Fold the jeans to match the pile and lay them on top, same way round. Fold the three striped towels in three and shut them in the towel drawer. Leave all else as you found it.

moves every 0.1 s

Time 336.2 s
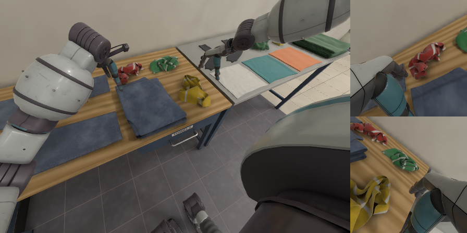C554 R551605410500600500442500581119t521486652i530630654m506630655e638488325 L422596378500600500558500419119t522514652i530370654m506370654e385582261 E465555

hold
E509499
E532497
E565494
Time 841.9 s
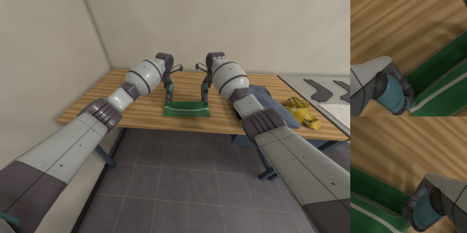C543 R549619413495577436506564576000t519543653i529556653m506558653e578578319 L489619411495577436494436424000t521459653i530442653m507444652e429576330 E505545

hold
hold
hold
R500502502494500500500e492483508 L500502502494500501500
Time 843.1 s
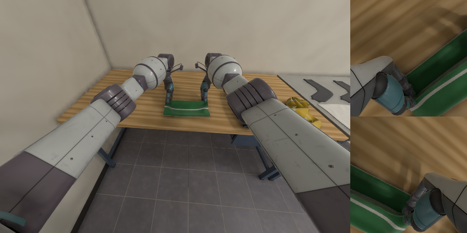C543 R549620414493562422505578562000t519543653i529556653m506558653e560555328 L488620412493562422495421438000t521458653i530442653m507444652e445564335 E505545

hold
hold
L499500500
L499500500
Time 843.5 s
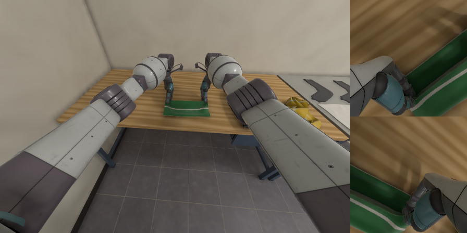C543 R549620414493562422505578562000t519543653i529556653m506558653e560556328 L488620413493562422495421438000t521458653i530442653m507444652e445564335 E505545

hold
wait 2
R502498502 L499499502t504470489
R503497505501499499500t505520493i500494497m500500498 L499497505501499500500t503478492i499508496m500497500
R502495507503499499500t503502499i501513502m500513501 L499495507503499499500t502496498i500489501m499483502
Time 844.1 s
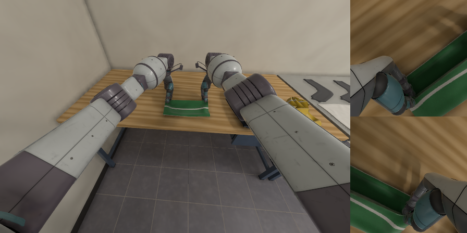C543 R550619415494563422505578562000t519543653i529556653m506559653e556551329 L488619413494562422495422438000t521458653i530441654m507444652e446563335 E505545

R503496508504499499500t503489501i500522502m500528504 L498495509505500499500t501510500i500478502m499477502
R504497510505500499500t503485501i500524502m500524502 L499497510505500500500t501514501i500475501
R502497511505500500500t501485501i499518500m500515500e496491501 L502497510505500500500t500515501i500482500m500484501
R501498510505500500500t500494500i500511500e498495501 L501498509505500499500t500506501
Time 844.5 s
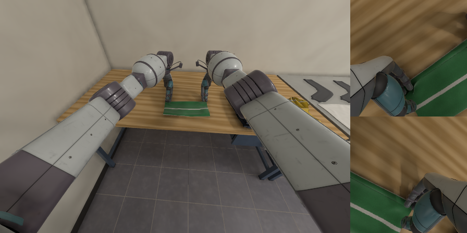C543 R551618418495567426506574567027t522533653i530579655m506584656e556549329 L488618417494567426495425434026t522467653i530419655m506422654e445562336 E505545

R499497509505500499500i500505500e506505500 L500498509505500499500t500501500
R500499508505500499500e515515497 L500499508505500500500
R501500507505500500500e519519496 L501499508505500500500
R501499506505500500500e519518496 L501498507505500500500
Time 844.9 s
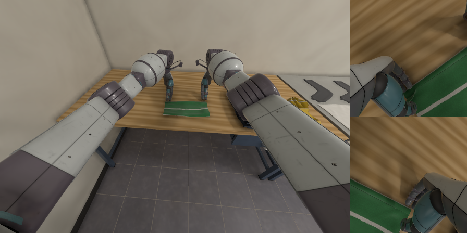C543 R551618422495573431506569572035t522530653i530586655m506586654e561553328 L488618421495572431495431428035t522470653i530414654m506414654e444562336 E505545

R500498505505500500500 L500497506505500499500
R500496505505500500500 L500497505505500499500
R501496504505500500500 L499497505505500499500
R500495505505501500500 L500496505505500500500
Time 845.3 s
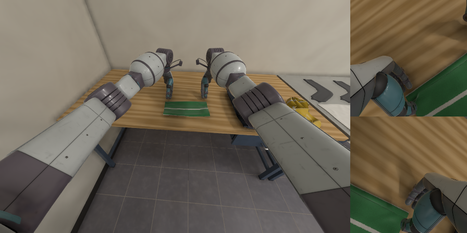C543 R551617424496577436506564577035t522530653i530586655m506586654e568559327 L488617424495577436494436423035t522469653i530414654m506414654e440563335 E505545

R501495505505501500500 L500495505505500500500
R501495504504500500500 L501495504505500499500
R500495503504500500500e513504496 L500495504505500499500
R499493503505500500500e514505496 L500494504505500499500
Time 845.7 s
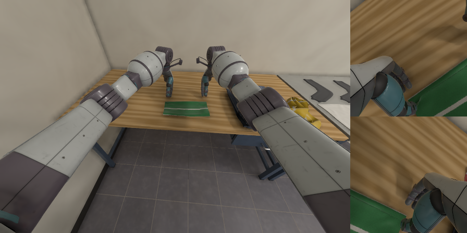C543 R551615427496581442507558581035t522530653i530586655m506586654e572562325 L488615426496581442494442419035t522469653i530414654m506414654e436564335 E505545

R501493503505500499500 L500493504505500500500
R500492503505500500500 L500492503505500500500
R501493502505500500500 L500493503505500499500
R501493502505500500500 L500492503504500499500
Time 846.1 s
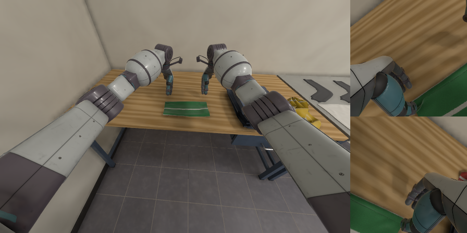C543 R552612428497586449507551586035t522530653i530586655m506586654e577565324 L488612428496586449493449414035t522469653i530414654m506414654e433565334 E505545

R500492502504500500500 L501491502504500499500
R500491502504500500500 L500490502505500500500
R500491501505500499500 L499492501505500500500e488499499
R500492500504500499500 L500493501504500500500
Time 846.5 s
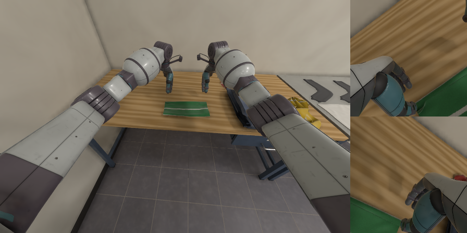C543 R552608430497589455507545589035t522530653i530586655m506586654e581567322 L488608429496589455493455411035t522469653i530414654m506414654e429565334 E505545

R500495500502500500500 L500494500503500499500
hold
R500500500
hold
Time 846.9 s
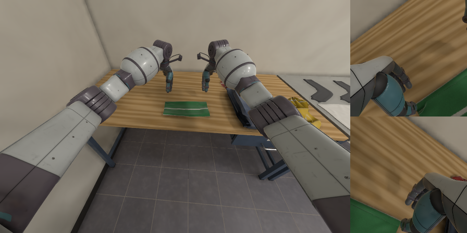C543 R552607430497590457507543590035t522530653i530586655m506586654e582567322 L488607429497591458493458410035t522469653i530414654m506414654e427565333 E505545

hold
hold
R500500500501500500500
R503496497t500498500i500502500m500503500
R507490490503500500500
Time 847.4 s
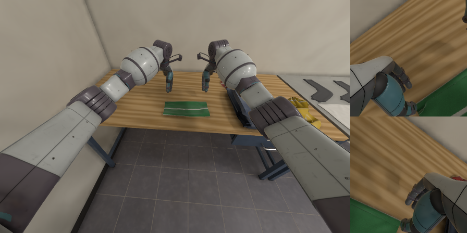C543 R552606429497591458507542590036t522530653i530586655m506586654e583568321 L488607429497591458492458410035t522469653i530414654m506414654e427565333 E505545

R513481482505500500500t500498500m500502500
R519473474507500500500 L501499500
R523469469508500500500
R525469467508500500500
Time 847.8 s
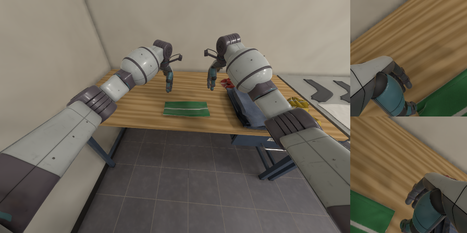C543 R559596420498595468507532594039t521528653i530588655m506588655e599575313 L488607430497591458492458410035t522469653i530414654m506414654e427565333 E505545

R525472467507500500500e541507476
R525474468507500500500
R526477468507500500500
R527480468507500500500
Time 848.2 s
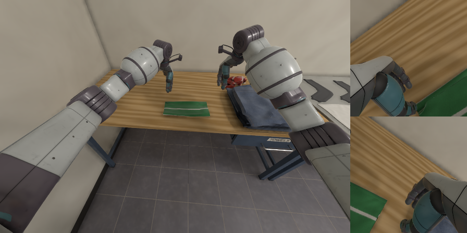C543 R570585407499598480508520598040t521528653i530588655m506588655e616578302 L488607430497591458492458410035t522469653i530414654m506414654e427565333 E505545

R527485467507500500500
R527490467507500500500
R529494468507501500500
R530498468507501499500
